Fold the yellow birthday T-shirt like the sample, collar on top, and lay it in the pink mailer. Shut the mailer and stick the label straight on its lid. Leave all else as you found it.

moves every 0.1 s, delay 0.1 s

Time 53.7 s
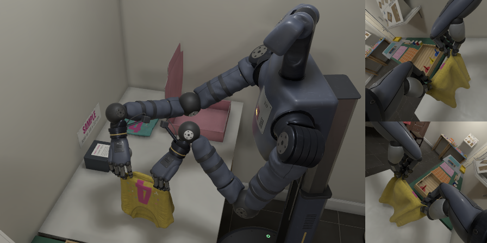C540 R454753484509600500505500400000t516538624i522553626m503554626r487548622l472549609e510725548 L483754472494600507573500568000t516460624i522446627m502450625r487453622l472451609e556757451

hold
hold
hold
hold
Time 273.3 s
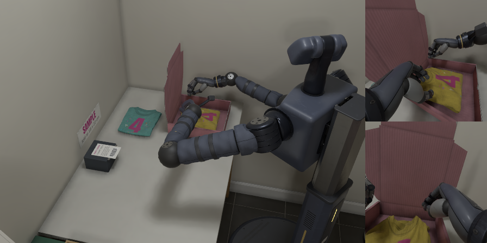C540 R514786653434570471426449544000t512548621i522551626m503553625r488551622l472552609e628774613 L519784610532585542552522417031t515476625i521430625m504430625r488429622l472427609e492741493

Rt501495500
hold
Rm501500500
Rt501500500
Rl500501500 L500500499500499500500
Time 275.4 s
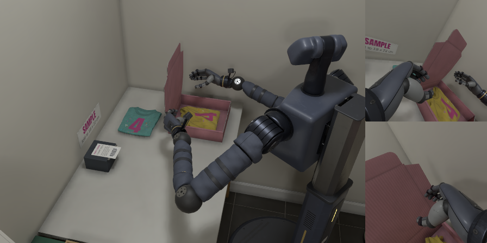C540 R519771663406522474469475592060t515510624i521584625m504584626r487585621l472587609e636781607 L498768588538531587588516456031t515476625i521430625m504430625r488429622l472427609e511760456

R503492507487509507500e484509475 L479496496511491488500
R502493507487509507500e481508474 L479497497511492489500
R502495507488508507500 L480498498509492490500
R502496506490507506500 L483498499508493492500
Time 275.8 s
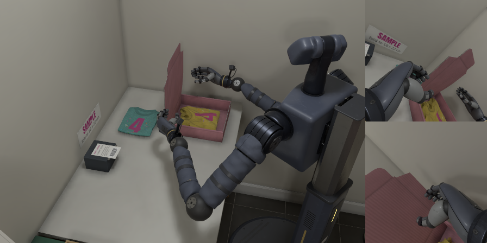C540 R520767666402507484483491598060t515510624i521584625m504584626r487585621l472587609e628784597 L488766586530510595595506470031t515476625i521430625m504430625r488429622l472427609e519770457

R501496504493505504500 L488499500506495494500
R500498502495503502500e494500494 L493500500504497496500
hold
hold
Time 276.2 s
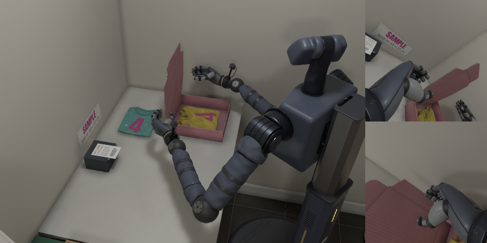C540 R520765668401500490490500599060t515510624i521584625m504584626r487585621l472587609e625785593 L483765586524500597597500476031t515476625i521430625m504430625r488429622l472427609e523775460

hold
hold
hold
hold
R500501503 L499499502
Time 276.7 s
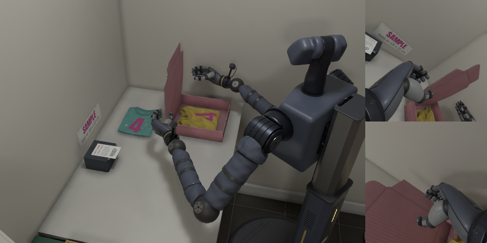C540 R520765668401500490490500599060t515510624i521584625m504584626r487585621l472587609e625785593 L483765586524500597597500476031t515476625i521430625m504430625r488429622l472427609e523775460

R498501506500499500500 L498499504
R495503509500498500500e509492523 L497500508
R492505513500498500500 L497501513
R490506516500497501500 L497500519
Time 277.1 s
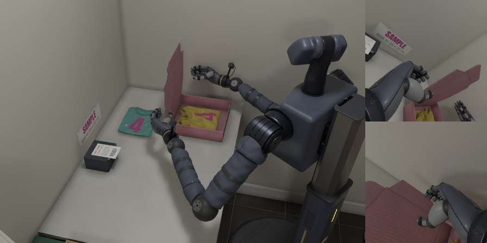C540 R518767672401500487487500599060t515510624i521584625m504584626r487585621l472587609e628782602 L482765590524500597597500476031t515476625i521430625m504430625r488429622l472427609e522775463

R487505516500496501500 L498500521
R488505513 L499500518
R490504508e502479527 L501500513
R487501501500499499500e502474528 L502500510
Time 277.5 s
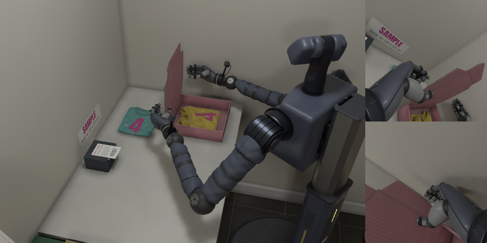C540 R512769677401499484484500599060t515510624i521584625m504584626r487585621l472587609e631772617 L481765597524500597597500476031t515476625i521430625m504430625r488429622l472427609e520777471

R489502504e502465533 L502499510
R490505508e495465527 L504500515
R487506507e485471515 L505501521
R485503502e481481505 L506500524
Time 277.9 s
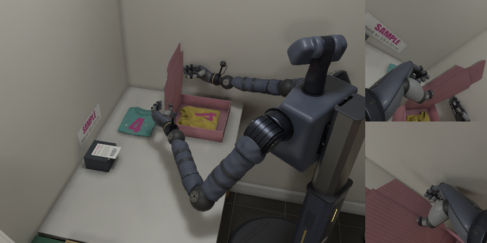C540 R507770679401500483483500599060t515510624i521584625m504584626r487585621l472587609e628758628 L483765604524500597597500476031t515476625i521430625m504430625r488429622l472427609e521779477

R487501499500499500500e485490500 L506500523
R491500496e490497497 L506499520
R494500495e495502496 L505499518
R496501495 L504500514
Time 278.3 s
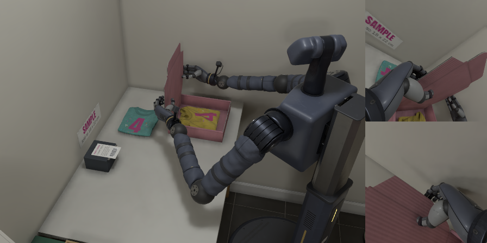C540 R503770678402500483483500598060t515510624i521584625m504584626r487585621l472587609e623755628 L485765613524500597597500476031t515476625i521430625m504430625r488429622l472427609e522781487

R498501496 L502501508
R499499498 L500499503
L500499501
hold
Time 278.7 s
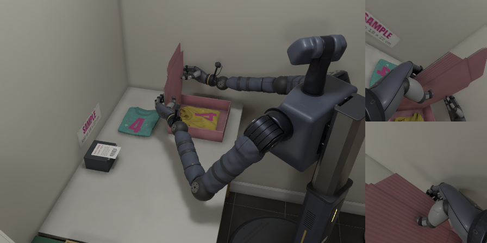C540 R502770677402500483483500598060t515510624i521584625m504584626r487585621l472587609e623756627 L486765616524500597597500476031t515476625i521430625m504430625r488429622l472427609e522781489

hold
Lt500497500i500502500m500502500r500503500l500503500
Lt500495500i500505500m500504500r500505500l500505500
Lt500495500m500504500r500505500l501505500
Lt500495500i500505500m500504500r500505500l501505500
Lt500495500i500505500m500504500r500505500l500505500
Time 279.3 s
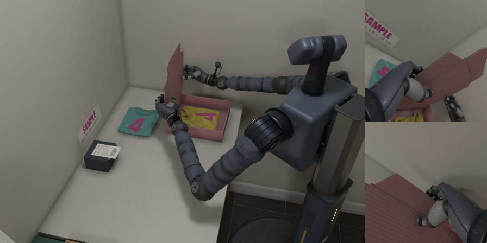C540 R502770677402500483483500598060t515510624i521584625m504584626r487585621l472587609e623756627 L486765616524500597597500476022t515472625i521435625m504434625r488434622l472432609e522781489

Lt500496500i500505500m500504500r500505500l500505500
Lt500495500i500505500m500504500r500505500l500505500
Lt500495500i500505500m500504500r500505500l500505500
Lt500495500i500505500m500504500r500505500l500505500
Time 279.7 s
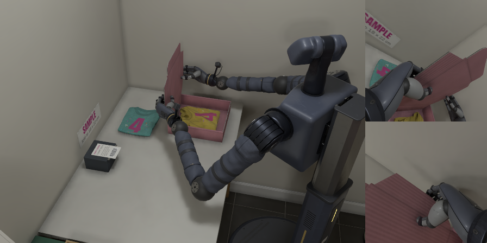C540 R502770677402500483483500598060t515510624i521584625m504584626r487585621l472587609e623756627 L486765616524500597597500476011t515466625i521441625m504439625r488440622l472438609e522781489

Lt500495500i500505500m500505500r500505500l500505500
Lt500495500i500505500m500505500r500505500l500505500
Lt500495500i500505500m500505500r500505500l500505500
Lt500500499i500501499m500505500r500501500
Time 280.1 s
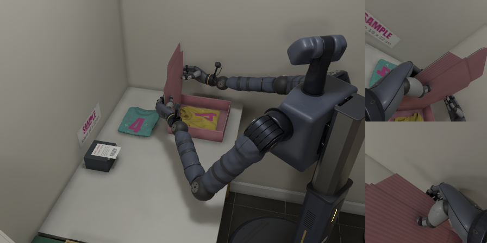C540 R502770677402500483483500598060t515510624i521584625m504584626r487585621l472587609e623756627 L486765616524500597597500476001t515461625i522446626m504444625r488446622l472445609e522781489

Lt500496499i499503499m501500500r500502499l500504500
Lt500491497i499504498m500500499r500502499
Lt501487496i499505498
Lm500501499l501501500
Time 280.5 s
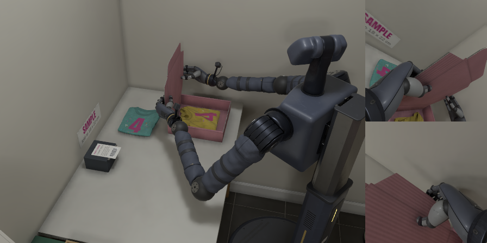C540 R502770677402500483483500598060t515510624i521584625m504584626r487585621l472587609e623756627 L486765616524500597597500476000t515461625i521447625m504446625r487447622l472448610e522781489

Ll501502499
hold
hold
R500500499500501500500
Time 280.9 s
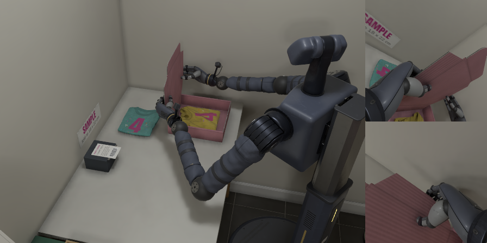C540 R502770677402500483483500598060t515510624i521584625m504584626r487585621l472587609e623756627 L486765616524500597597501476000t515461625i521447625m504446625r487447622l472448609e522781489

R499500498500502500500
R498500497500504500500
R499499497500505500500e494524477
R500499497500506500500e494523477
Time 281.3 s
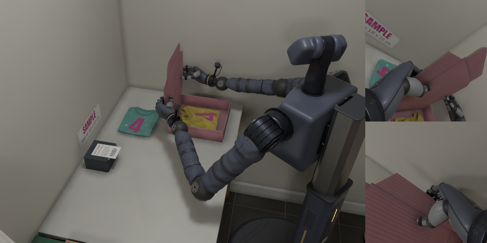C540 R502770676401500487487500599060t515510624i521584625m504584626r487585621l472587609e622763621 L486765616524500597597501476000t515461625i521447625m504446625r487447622l472448609e522781489

R501500497500508500500
R501500497501509500500e499508492
R502501497501508499500
R502501497500508499500
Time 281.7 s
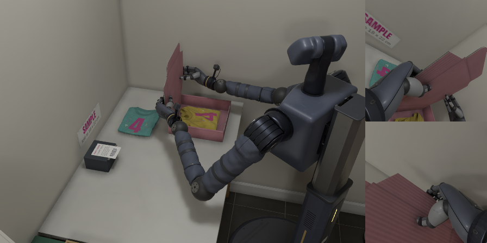C540 R502770676400500498498500600060t515509624i521585625m504584626r487585621l472587609e621767617 L486765616524500597597501476000t515461625i521447625m504446625r487447622l472448609e522781489

R502501497500508500500
R502501496500508500500
R502500496500508500500
R502500496500509500500i500497500
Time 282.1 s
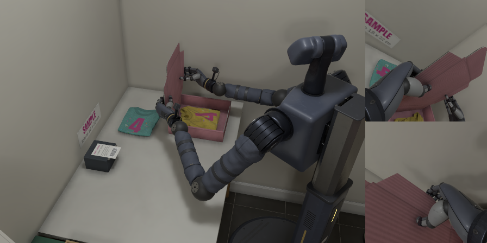C540 R503770675400500510510500600061t516509624i521586625m504584626r487585621l472587609e621769615 L486765616524500597597501476000t515461625i521447625m504446625r487447622l472448609e522781489

R502500495500509500500
R501500495500508500500
R500500495500508500500i499495501
R500500495501509500500
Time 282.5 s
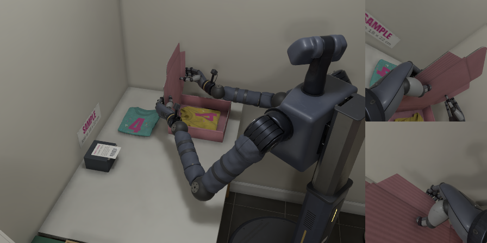C540 R505770674402501522522500598061t516510624i521587625m504585626r487585621l472587609e619771612 L486765616524500597597501476000t515460625i521447625m504446625r487447622l472448609e522781489

R501500494501509501500t498500500i499494500m500499499
R501500494500509501500t498500501i500493500
R500500494500509500500t499504501i500499500r500497500l500497500
R500500494500509500500t500508500i500499500m500498500 Lt500490497i500505499r500503499l501501500
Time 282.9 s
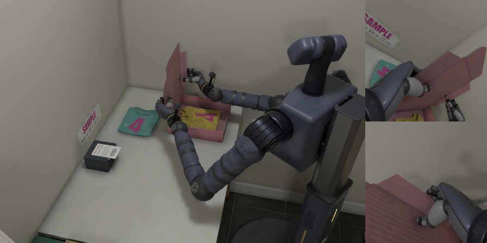C540 R506770673406500534534500594060t516510625i521586626m504585625r487585621l472587609e616772608 L486765615524500597597501476000t515460625i521446625m504446625r487447622l472448609e522781489

R500500494500509500500t500510499i500497500m500497500
R500500495500508500500t500511499i499495500
R500499495500507500500t500505500i499496500r500499500
R499499496500505500500t500499500i499498500m500498500e494496499
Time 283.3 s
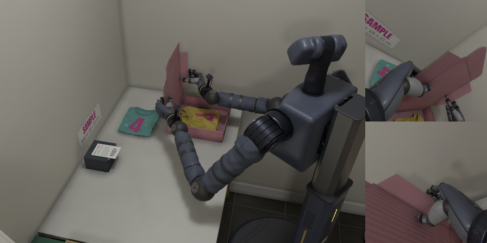C540 R506770672410500544544500590051t516520624i521588626m504585625r487585622l472584609e613772604 L486765615524500597597501476000t515461625i521447626m504446624r487447622l472448610e522781489

R499499497500503500500t500495500i500499500e496495503
Rt499493500m500499500
Ri500499500r500499500
Rt499493501i499500500
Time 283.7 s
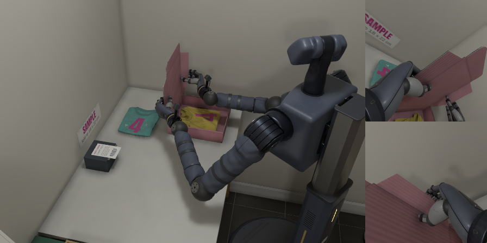C540 R507770672412501548548500588053t515519624i521588626m504585626r487585622l472584609e612771605 L485765615524500597597501476000t515460625i521447626m504446624r487447622l472448610e522781489

hold
Rt500493501r501500500
R499500496
R500500494i501500500
R503499491
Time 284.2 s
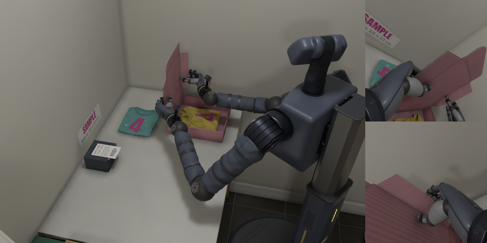C540 R507770671412501547547500588057t516516625i520590626m504586626r488586622l472584609e612771605 L485765615524500597597501476000t515460625i521447626m504446624r487447622l472448610e522781489

R504499489r499500500
R504499487500499501500t500501499i500496500
R503499487500497501500t500507499i499493500m500494499r500499500
R502499488501495501500t500513498i499490500m500492499
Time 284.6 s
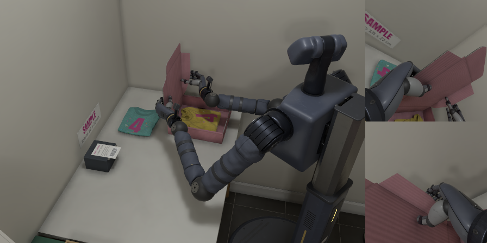C540 R509770667412501547547500588061t515513624i521591625m504588626r487588622l472584609e616774604 L485765615524500597597501476000t515460625i521447626m504446624r487447622l472448610e522781488

R501500489501494500500t500495500i500493500m500497499r501496500l500503500
R500500491500493500500i500493501m499497500
R500499491500493501500i500494500r500496500
R500500491500493500500i500494500r500496500
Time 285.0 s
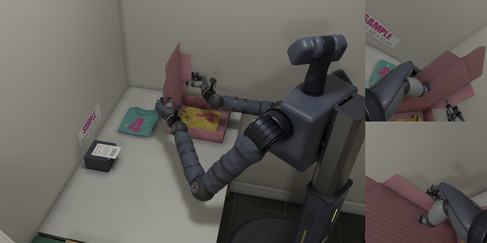C540 R510770664408500540540500592059t515512624i521587625m504586625r488587622l472587609e621777605 L485765615524500597597501476000t515460625i521447626m504446624r487448622l472448610e522781488

R499500491500493500500m500497500r500496500
R499499491500493501500i500496500r500496500
R499499491500494501500
R498500491500494500500i500496500 Lr501503499l500502499
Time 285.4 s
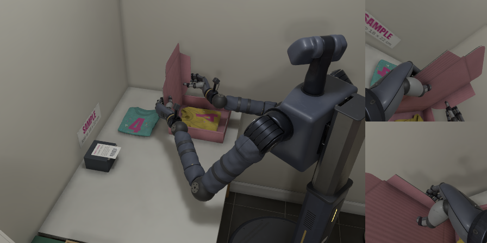C540 R510770660405500532532500595060t515510624i521585625m504585625r488585622l472587609e625778605 L485765615524500597597500476000t515460625i521447626m504446624r487448622l472448610e522781489

R498500492500493500500
R498499493500494500500m500497499
R498499493500495501500i499496500
R497500494500496501500
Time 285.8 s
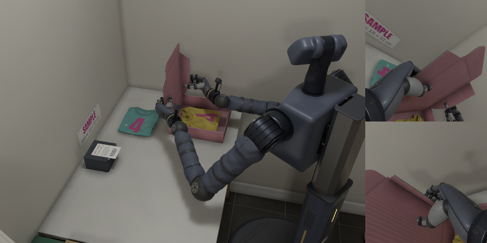C540 R510770657403501524524500597060t515510624i521584625m504585625r488584622l472587609e627779606 L486765615524500597597501476000t515460625i521447626m504446624r487448622l472449609e522781489

R498499496500497500500r500499499
Re502498505
hold
Rr500501500
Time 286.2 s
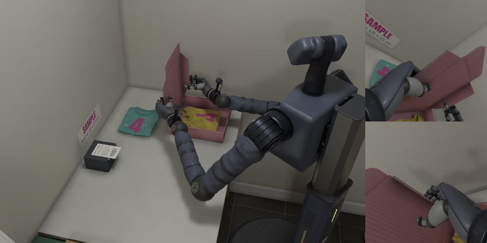C540 R510770656402501522522500598059t515510624i521584625m504584625r488583621l472587609e628778608 L486765615524500597597501476000t515460625i521447626m504446624r487448622l472449609e522781489

Rm501497500
R499500499i500497500
R500500503r500501501
R502499507501501500500
R503499509500502501500m500498500
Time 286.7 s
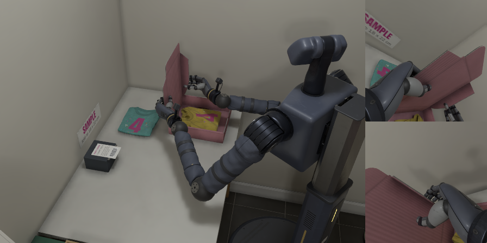C540 R510771657402501522522500598059t515510624i521583625m505584625r488585622l472587609e628778608 L486765615524500597597501476000t515460625i521447626m504446624r487448622l472449609e522781489

R502499509500502501500
R501499505m499499500
hold
Ri500499500
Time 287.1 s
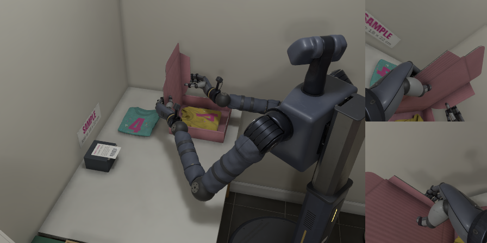C540 R511770660403500524524500597059t515510624i521583625m504583625r488585622l472587609e628778608 L486765616524500597597500476000t515460625i521447626m504446624r487448622l472449609e522781489

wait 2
R499500499i500499500m500500501
R499500497500499500500
R499500494500498500500i500499500
R498500491500496500500i500499500m501499499
R497500490500495500500
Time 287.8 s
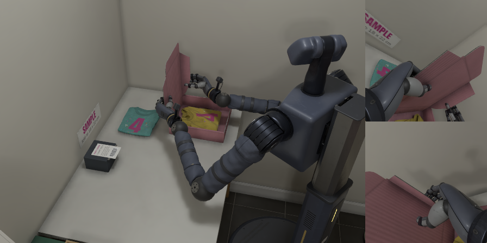C540 R511770659403500522522500597060t515510624i521585625m504585626r488585622l472587609e629778608 L486765616524500597597500476000t515460625i521447626m504446624r487448622l472449609e522781489

R497500491500495500500
R497499492500495500500i500497500m500497499
R496499492500495500500
R495499493500495500500m500496499r500499499
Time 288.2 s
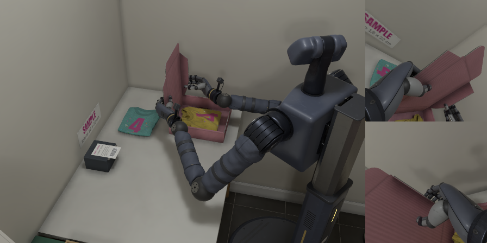C540 R510770655401500516516500599061t515510624i521586625m504586625r488585622l472587609e630778609 L486765615524500597597500476000t515460625i521447626m504446624r487448622l472449609e522781489

R493499493500495500500i500496500m500495500
R493500493500495500500
R493500493500496500500i500496500m500494500
R494500496500497500500i500496500m500493500r500501501
